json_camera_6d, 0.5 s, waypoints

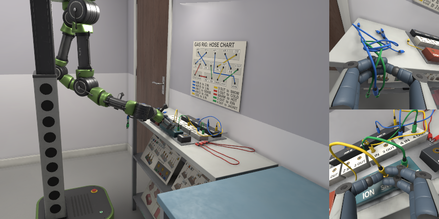R 50 89 1434, 78 49 37, 14 45 -88, 0, tips 0 -10 129, 12 10 130, -12 3 127. L -217 3 1791, 87 37 32, 32 5 -95, 0, tips 0 4 129, 12 -2 131, -12 -3 130. Base. Camera 1334, 3 -97 -24
{"right": {"position": [0.050, 0.089, 1.434], "rotation": [0.603, -0.746, -0.281, 0.141, 0.446, -0.884], "gripper": 0.000, "thumb": [0.000, -0.010, 0.129], "index": [0.012, 0.010, 0.130], "middle": [-0.012, 0.003, 0.127]}, "left": {"position": [-0.217, 0.003, 1.791], "rotation": [0.364, -0.929, 0.072, 0.321, 0.052, -0.946], "gripper": 0.000, "thumb": [0.000, 0.004, 0.129], "index": [0.012, -0.002, 0.131], "middle": [-0.012, -0.003, 0.130]}, "base": [0.000, 0.000, 0.000]}

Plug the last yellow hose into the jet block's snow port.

{"right": {"position": [0.048, 0.091, 1.433], "rotation": [0.606, -0.744, -0.280, 0.141, 0.447, -0.883], "gripper": 0.000, "thumb": [0.000, -0.004, 0.127], "index": [0.012, -0.002, 0.123], "middle": [-0.012, 0.002, 0.127]}, "left": {"position": [-0.217, 0.002, 1.791], "rotation": [0.364, -0.929, 0.073, 0.321, 0.052, -0.946], "gripper": 0.000, "thumb": [0.000, -0.003, 0.125], "index": [0.012, 0.003, 0.127], "middle": [-0.012, 0.003, 0.128]}, "base": [0.000, 0.000, 0.000]}
